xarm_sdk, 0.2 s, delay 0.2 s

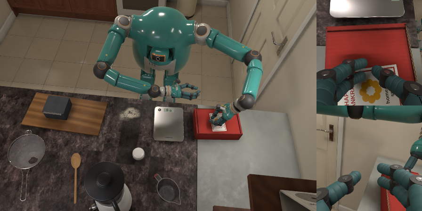R 382 218 164, -20 97 -10, 95 22 24, 24, tips 0 -21 146, 12 20 147, -12 20 147. L 514 324 99, -2 -49 -87, -100 3 1, 7, tips 0 12 145, 12 -11 146, -12 -13 147. Base. Camera 1223 34 1317, -53 -1 -85, -9 100 4
right.set_servo_cartesian([382.4, 217.9, 164.3, 112.8, -74.8, 169.5])
right.set_gripper_position(163)
right.move_thumb(0.0, -21.3, 145.7)
right.move_index(11.5, 20.1, 146.7)
right.move_middle(-11.5, 20.0, 146.6)
left.set_servo_cartesian([514.4, 323.8, 99.2, 179.3, -29.4, -91.4])
left.set_gripper_position(45)
left.move_thumb(0.0, 12.0, 145.4)
left.move_index(11.5, -10.8, 146.4)
left.move_middle(-11.5, -12.8, 146.9)
base.move(0.0, 0.0, 0.0)

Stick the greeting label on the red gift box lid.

right.set_servo_cartesian([381.3, 218.4, 165.0, 112.7, -74.7, 169.8])
right.set_gripper_position(162)
right.move_thumb(0.0, -21.4, 145.7)
right.move_index(11.5, 20.2, 146.7)
right.move_middle(-11.5, 19.6, 146.6)
left.set_servo_cartesian([487.2, 320.0, 92.6, 179.2, -29.6, -91.3])
left.set_gripper_position(36)
left.move_thumb(0.0, 12.9, 145.7)
left.move_index(11.5, -11.2, 146.5)
left.move_middle(-11.5, -9.9, 146.4)
base.move(-0.1, 0.2, 0.0)
